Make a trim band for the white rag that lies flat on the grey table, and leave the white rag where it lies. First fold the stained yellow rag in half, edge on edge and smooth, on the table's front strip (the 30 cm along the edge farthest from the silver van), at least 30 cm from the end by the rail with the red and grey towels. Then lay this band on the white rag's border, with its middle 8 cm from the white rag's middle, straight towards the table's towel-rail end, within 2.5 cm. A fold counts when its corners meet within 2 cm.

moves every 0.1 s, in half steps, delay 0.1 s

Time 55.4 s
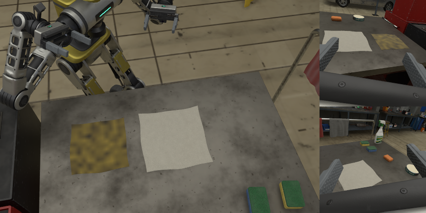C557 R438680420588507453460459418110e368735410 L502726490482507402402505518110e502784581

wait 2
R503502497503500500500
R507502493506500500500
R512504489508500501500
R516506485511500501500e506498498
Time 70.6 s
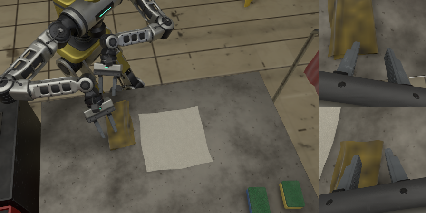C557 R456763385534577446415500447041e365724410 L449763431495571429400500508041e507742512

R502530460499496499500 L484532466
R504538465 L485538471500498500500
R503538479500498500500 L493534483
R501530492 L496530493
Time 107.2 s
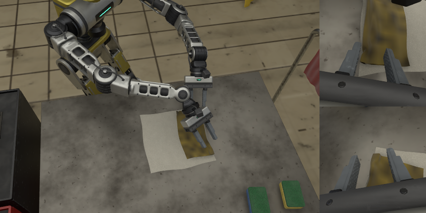C557 R549761377549559435420500440055e451725422 L539764419503567425400501497043e524739530

R451488511504510504505 L432494526496492501500
R458496510503510503500e472486477 L442498522496494501500e507522526
R470500508503508503500 L458498516497494500500
R484500503 L477500510
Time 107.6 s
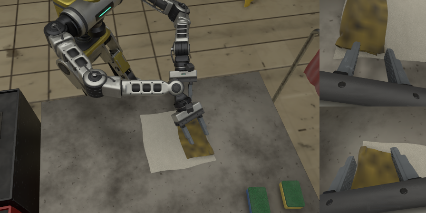C557 R540759379543561434416500445060e445722416 L527763424507564424400501491043e527743537

R494500500
hold
hold
R498506489505494503504 L503504495497506500500
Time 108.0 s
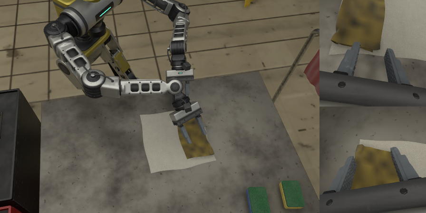C557 R539759379543562434416500446060e444722416 L526763425507564424400500491043e527743537

R494512478511488506508 L509510489494510500503
R491516468514484509500 L512514487494514500500
R488516465515482511505 L512512487493516498500
R488516465516482512500 L512512487490516498500
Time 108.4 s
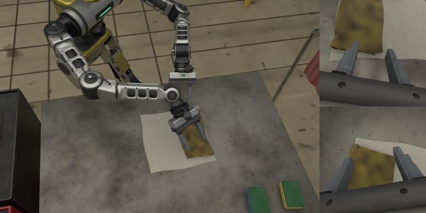C557 R537762373545571445423500437073e442723414 L528766422500561421400501501046e526745537

R489516464515480514504 L512514487492516499500
R491516465513480515500 L515514487492516499500
R489516467512482513503 L515514487492514499500
R492512470511484512500 L512512489492512499500
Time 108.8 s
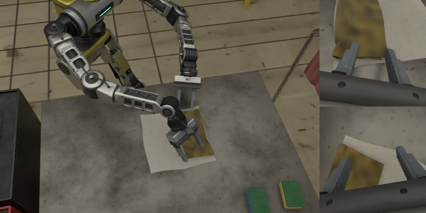C557 R535765365544580460432500426080e445723417 L531769419490555417401502513046e524747535

R493510477508488509500 L509508492493510498500
R496506490504492504500 L506504495
hold
R499500499
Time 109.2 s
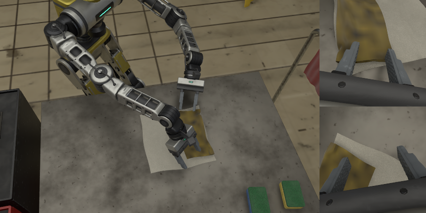C557 R534767362543584466437500422080e452722422 L533770418487553416402503517046e523748534

hold
hold
L500508500
L500516500
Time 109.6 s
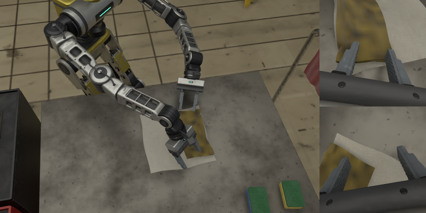C557 R534767362543584466437500422080e451722422 L533771418487553416401503517046e523749534

L499520499
L499518499
L500512500
hold
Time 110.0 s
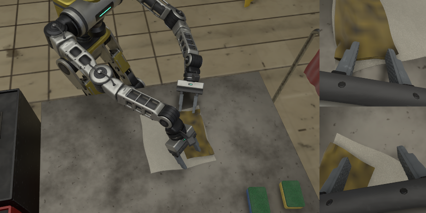C557 R534767362543584466437500422080e451722422 L532774418487553416402503517046e522750534

hold
L503504500501498501504
L504504502501496501507
L506504500501494499500
L506504500501494499504
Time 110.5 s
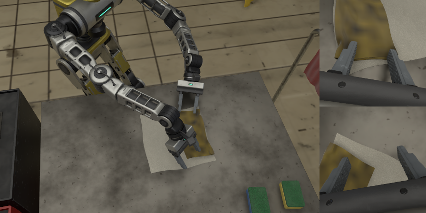C557 R534767362543584466437500422080e451722422 L533774418488553416401502515053e522750534

L507504502500494500500
L504504502500494500500
hold
L503504500
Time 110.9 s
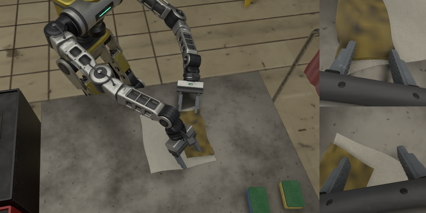C557 R534767362543584466437500422080e451722422 L534774418492552415401502511056e523750535

hold
hold
L503492503
L500478506503498500500
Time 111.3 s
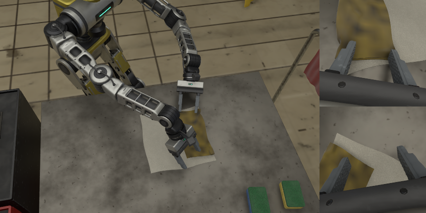C557 R534767362543584466437500422080e451722422 L534773418492553415401502511057e523750535

L488460513506492500500
L479454521510486502503
L477466526511484503500
L479480521510486502500
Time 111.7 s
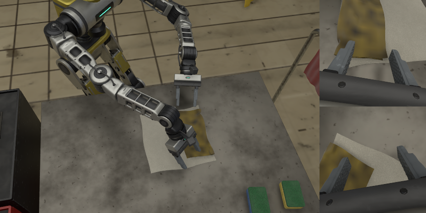C557 R534767362543584466437500422080e451722422 L530765422499558418400501502060e527745538

L488492511507490502500
hold
hold
hold
hold
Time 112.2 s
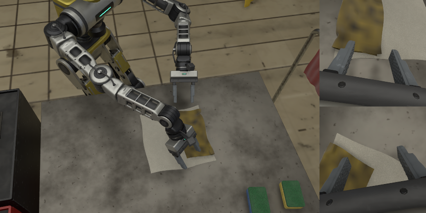C557 R534767362543584466437500422080e451722422 L529764424502560420400500498060e527744539

hold
R495488507499504499500 L497492505501500499503
R486478515497506497500 L494482511503500500500
R479474516496506496500 L494478514503500500500
R477468523495508494495 L493472517506500500500
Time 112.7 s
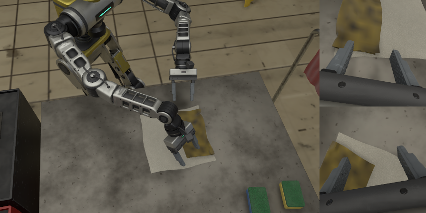C557 R532763364543582462434500424080e442722414 L528761426502561421400500498063e528743540

R470454532493512493500 L492462524508498501500
R461442540491514490493 L487452528508498501506
R455436545489514488500 L488446532508498501500
R458436546489514491500 L488448532508498501500
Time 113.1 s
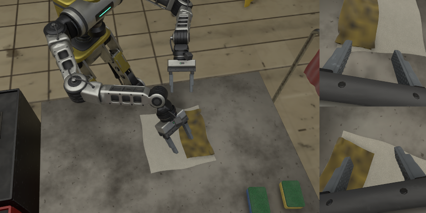C557 R523751373545575452427500431072e427717407 L526751432503566425400500496069e531736541

R465444539491514492500 L489456526508498501500
R474460528492510494500 L492466521507498499500
R486480515
R497494505500502500500 L500496503
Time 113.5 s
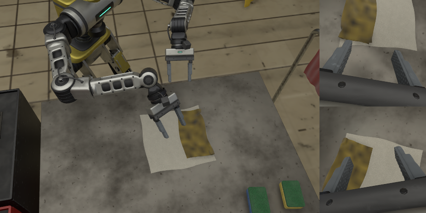C557 R517742379545570445422500437072e422715405 L524743436504569428400501495069e532732542

R501500499
hold
R500500500
hold
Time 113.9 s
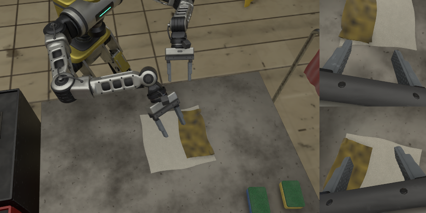C557 R517742379544571445422500437072e422714405 L524743436504569428400500495069e532731542

hold
hold
hold
hold
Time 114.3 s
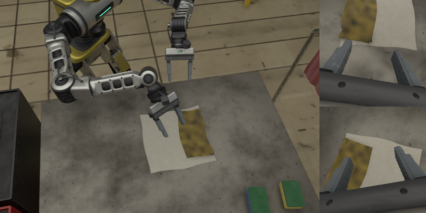C557 R517742379544571445422500437072e422714405 L524743436504569428400501495069e532731542

hold
hold
hold
hold
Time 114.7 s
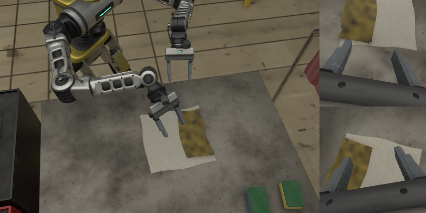C557 R517742379544571445422500437072e422714405 L524743436504569428400501495069e532731542

done
